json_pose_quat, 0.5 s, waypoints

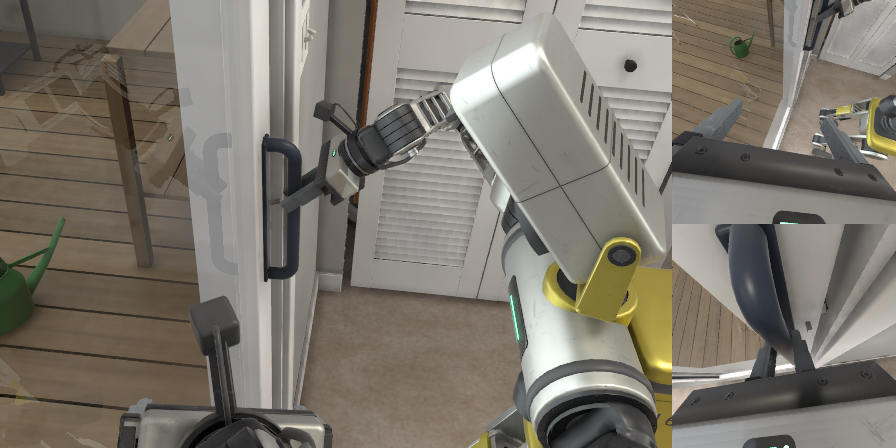R 420 -259 1096, 74 1 -67, 2 -100 0, 22. L 401 267 1265, 24 -70 -68, -97 -18 -15, 110. Camera 311 562 1703, 3 -78 -62, -99 -9 6
{"right": {"position": [0.420, -0.259, 1.096], "rotation": [0.004, -0.913, -0.008, -0.407], "gripper": 0.022}, "left": {"position": [0.401, 0.267, 1.265], "rotation": [0.199, 0.685, -0.608, 0.349], "gripper": 0.110}}

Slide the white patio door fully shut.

{"right": {"position": [0.424, -0.273, 1.096], "rotation": [0.002, -0.913, -0.005, -0.408], "gripper": 0.016}, "left": {"position": [0.402, 0.266, 1.265], "rotation": [0.199, 0.685, -0.608, 0.348]}}
